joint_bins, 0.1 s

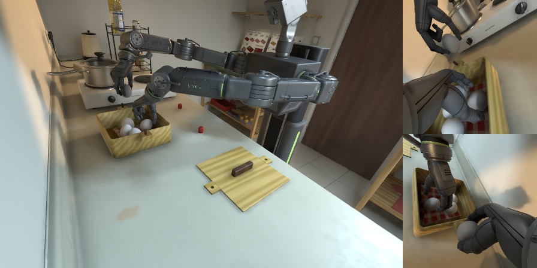R joints 102 37 -92 57 109 -65 -23, 673 -230 131, -1 0 -100, 75 67 -1, 38, tips 13 13 105, 20 62 105, 5 63 106, -8 35 47, -18 35 43. L joints 95 0 -95 49 104 -52 -10, 638 -108 56, 0 -1 -100, -55 83 -1, 52, tips 13 -5 105, 21 -70 106, 5 -70 105, -9 -35 48, -19 -35 44. Torso joints 660. Base. Camera 838 552 403, -49 -70 -52, -84 54 7

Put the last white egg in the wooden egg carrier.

127 118 130 120 130 126 121 71 128 128 128 128 128 128 128 128 128 128 128 128 128 128 128 133 141 128 144 134 127 125 174 128 127 128 128 128 128 128 128 128 128 129 129 128 129 129 128 128 128 128
